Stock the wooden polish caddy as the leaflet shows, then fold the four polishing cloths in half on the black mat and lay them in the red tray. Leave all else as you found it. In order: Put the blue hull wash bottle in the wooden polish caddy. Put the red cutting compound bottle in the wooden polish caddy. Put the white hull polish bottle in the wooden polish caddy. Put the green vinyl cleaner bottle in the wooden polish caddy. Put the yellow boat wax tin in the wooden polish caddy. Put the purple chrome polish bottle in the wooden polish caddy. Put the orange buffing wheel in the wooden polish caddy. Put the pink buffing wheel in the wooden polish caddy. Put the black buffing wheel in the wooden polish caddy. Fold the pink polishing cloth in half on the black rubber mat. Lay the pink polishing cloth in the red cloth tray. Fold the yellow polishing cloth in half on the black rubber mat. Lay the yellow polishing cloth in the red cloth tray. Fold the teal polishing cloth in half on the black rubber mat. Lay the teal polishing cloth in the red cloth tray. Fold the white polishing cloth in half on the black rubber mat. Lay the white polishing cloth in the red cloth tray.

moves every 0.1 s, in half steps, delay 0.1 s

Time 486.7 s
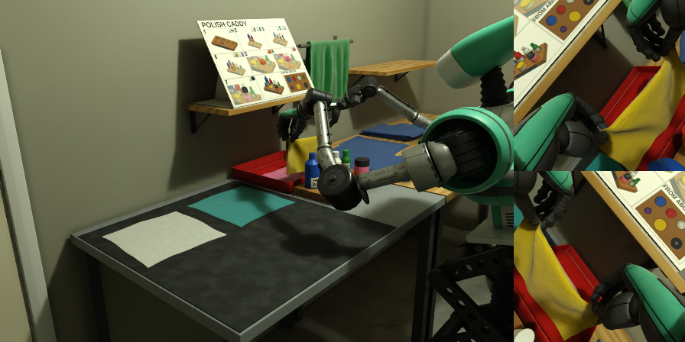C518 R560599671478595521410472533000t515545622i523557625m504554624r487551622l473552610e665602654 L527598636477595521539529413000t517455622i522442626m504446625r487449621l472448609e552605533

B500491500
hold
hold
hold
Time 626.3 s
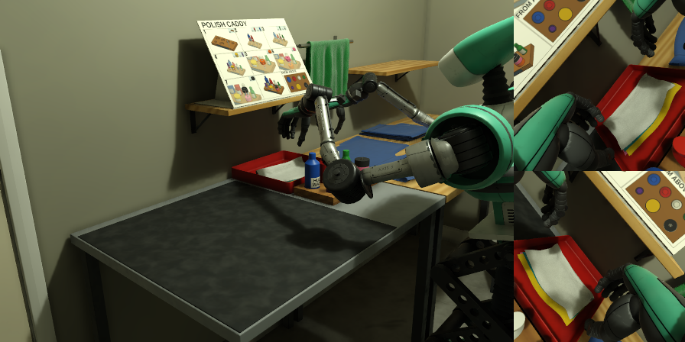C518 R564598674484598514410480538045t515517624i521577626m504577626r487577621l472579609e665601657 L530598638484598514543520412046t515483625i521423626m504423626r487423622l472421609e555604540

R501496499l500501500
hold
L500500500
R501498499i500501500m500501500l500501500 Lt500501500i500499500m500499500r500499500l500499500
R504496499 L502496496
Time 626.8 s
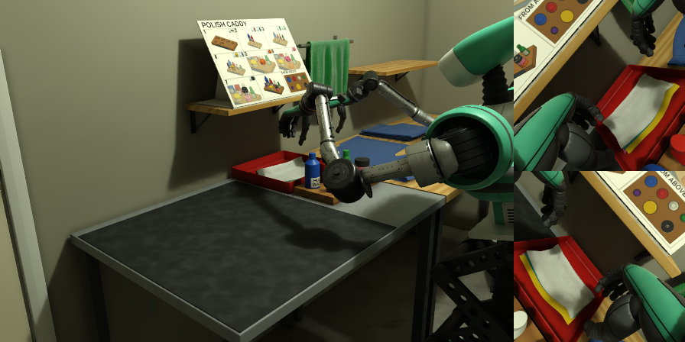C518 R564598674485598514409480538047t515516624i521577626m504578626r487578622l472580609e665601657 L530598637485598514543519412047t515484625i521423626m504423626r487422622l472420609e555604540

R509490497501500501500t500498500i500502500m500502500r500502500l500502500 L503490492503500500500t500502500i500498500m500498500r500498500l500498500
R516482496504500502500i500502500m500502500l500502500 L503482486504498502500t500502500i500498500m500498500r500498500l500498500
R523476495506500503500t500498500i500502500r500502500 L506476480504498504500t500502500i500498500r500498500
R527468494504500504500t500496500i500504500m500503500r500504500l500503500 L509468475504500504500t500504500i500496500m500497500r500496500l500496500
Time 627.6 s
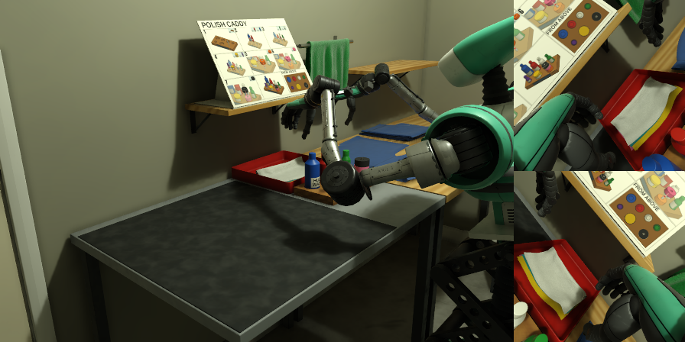C518 R572589672480596519411474537056t515511624i521582626m504582626r487583622l472585609e671600660 L532589630480596519543526413056t515489625i521418626m504418626r487417622l472415609e553604535

R538474491504500504500t500498500i500502500m500502500r500502500l501502500 L512474464504500504500t500502500i500498500m500498500r500498500l500498500
R541480488504500504500t500494500i500506500m500506500r500506500l500506499 L514478459504500504500t500506500i500494500m500494500r500494500l500494499
R546482487506500503500t500497500i500502500m500503500r500502500l500501500 L515484455504500504500t500503500i500497500m500498500r500497500l500498500
R547484489506500503500t500493500i500506500m500506500r500506500l500504499 L516486452504500504500t500507500i500494500m500494500r500494500l500495498
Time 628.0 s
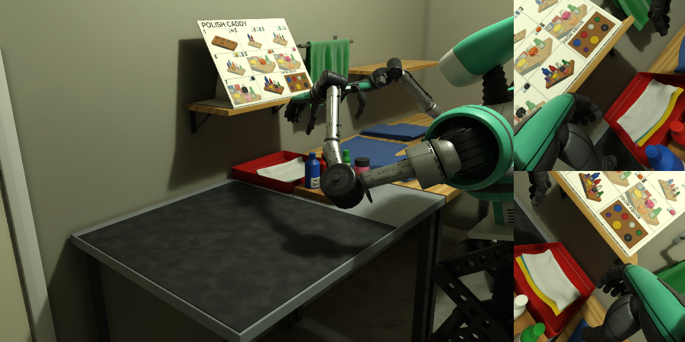C518 R581583670476594523412469536067t515506624i521588626m504588626r487589622l472591609e678601662 L535583621476594523542532415068t515494625i521412626m504412626r487411622l473409609e552605528

R546486487504500504500t500497500i500503500m500503500r500503500 L517486454504500504500t500503500i500497500m500497500r500497500l500497499
R546486487503500503500t501494500i500506500m500506500r500506500l500507497 L515486455503500503500t500506500i500494500m500494500r500494500l499494498
R548486487503500503500t501497500i500503500m500503500r500503500l500503499e539498507 L514486454503500503500i500497500r500496500l500497499
R548486487504500504500t500494500i500506500m500506500r500506500l500505498e542498507 L514486454504500504500t500506500i500494500m500494500r500494500l500496498
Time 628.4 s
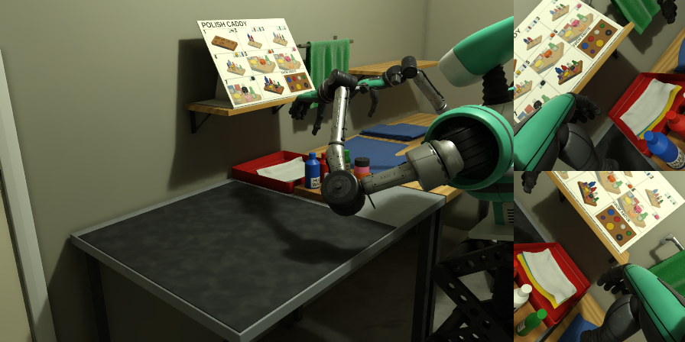C518 R590580668473593526413465535076t515501625i521593626m504593626r487593622l472594607e684601663 L538580612473593526541535416077t515499625i521407626m504407626r487407622l472405607e551606522

R547486486504500504500t500497500i500503500m500503500r500503500e539500504 L517486454504500504500i500497500e497500462
R546486487503500503500t500495500i500505500m500506500r500506500l500505497 L517486454503500503500t500505500i500495500m500495500r500495500l500495498
R547484489503500503500 L514486454503500503500m500496500
R547486489504500504500t500495499i499505499m500506499r500506499l499504498 L514488454503500506500t501504499i500495499m500495499r501495500l499494497
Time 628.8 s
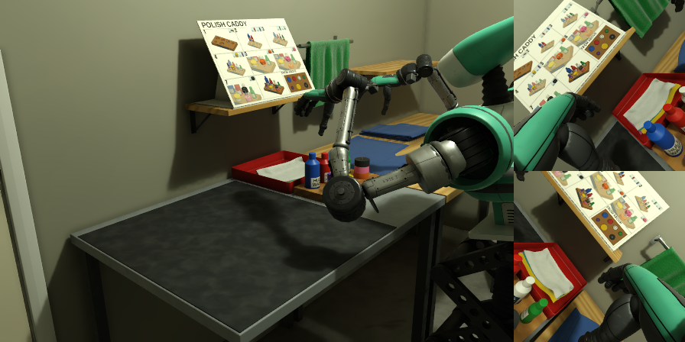C518 R601576665470591529414461534090t515494625i522600626m504599626r487600622l473598605e695601664 L541577601470591529539540417092t514507625i521400626m504401626r487400622l473401605e551606512

R547486489504500504500r500503499 L515486455503500506500t501503499
R541488488503500503500t500496499i500504499m500504500r500504500l499506497 L514488459503500503500t500504499i500496499m500496500r500496500l500497498
R536490491503500503500t500498500i500501500m500501501r500501500l500502499 L511490465503500503500t500502500i500499500m500498500r500499500l500499500
R524494494t500498499i500502499m500502500r500502500l500502499 L509492475t500502499i500498499m500497500r500498500l500498499
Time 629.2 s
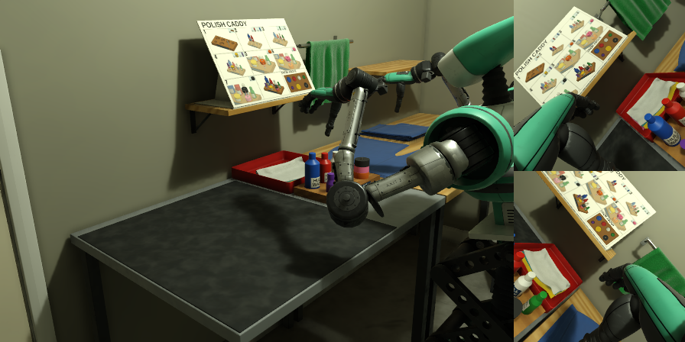C518 R610574662467589531416457532096t515489623i521605625m504605625r487605622l472603603e703601663 L544574592467589532538543418096t515511623i522395625m504395625r488395622l472398603e552607505

R516496496 L505494485
R509496497500500500500 L502498493500500500500
Rt500499500
hold
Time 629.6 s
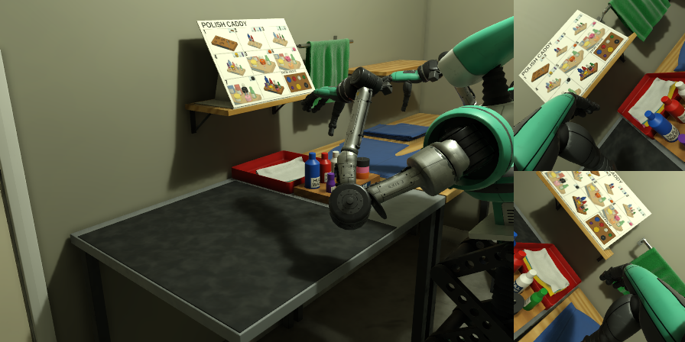C518 R613573662466589532416456532096t515489623i521605624m504606625r487606621l472604603e705601663 L545573589466588532537544418096t515512623i521398625m504393625r488393622l472395602e552607504

Li500496499
hold
hold
hold
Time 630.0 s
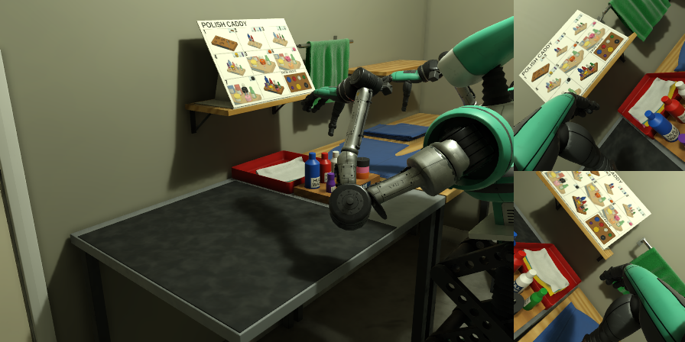C518 R613573662466589532416456532096t515488623i521606624m504606625r487606621l472604602e705601663 L545573589466588532537544418096t515512623i521395625m504393625r488393622l472395602e552607504

hold
hold
hold
hold
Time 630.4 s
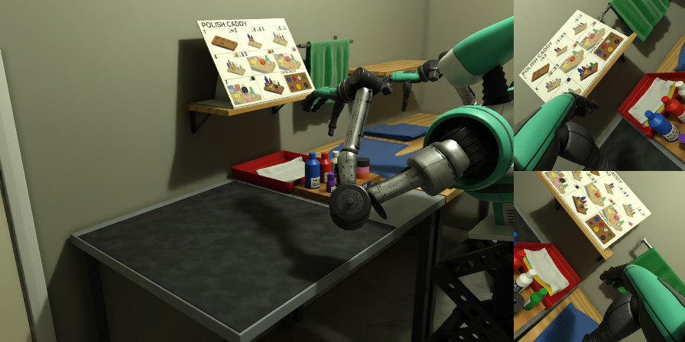C518 R613573662466589532416456532096t515488623i521606624m504606625r487606621l472604602e705601663 L545573589466588532537544418096t515512623i521394624m504393625r488393622l472395602e552607504

hold
hold
hold
hold
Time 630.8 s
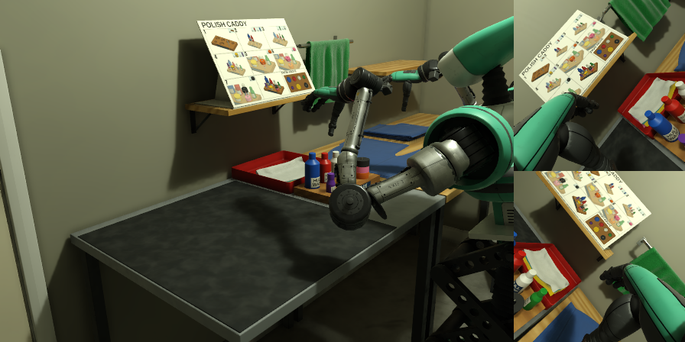C518 R613573662466589532416456532096t515488623i521606624m504606625r487606621l472604602e705601663 L545573589466588532537544418096t515512623i521394624m504393625r488393622l472395602e552607504

done
